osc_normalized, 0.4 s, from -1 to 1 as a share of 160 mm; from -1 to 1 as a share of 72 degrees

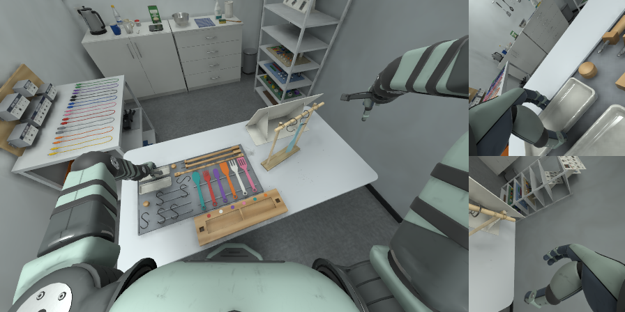R 562 -449 459, 2 -31 -95, 87 -46 16, 61, tips 12 3 105, 20 76 105, 6 76 105, -8 34 55. L 551 452 28, 0 1 -100, -94 -34 0, 53, tips 13 -8 105, 20 -73 106, 6 -73 106, -8 -34 55. Base. Head 0 55. Camera 127 1 807, 57 0 -82, 0 -100 0

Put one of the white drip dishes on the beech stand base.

[0.000, 0.000, 0.000, 0.000, 0.000, 0.000, -0.52, 0.000, 0.000, 0.000, 0.000, 0.000, 0.000, 0.000, 0.000, 0.000, 0.000, 0.000, 0.000, 0.000, 0.000, 0.000, 0.000, 0.000, 0.000, 0.10, 0.003, -0.047, -0.009, 0.003, 0.031, -0.006, 0.000, 0.029, -0.009, 0.000, 0.000, -0.019, 0.000, 0.000, 0.000, 0.000, 0.000]
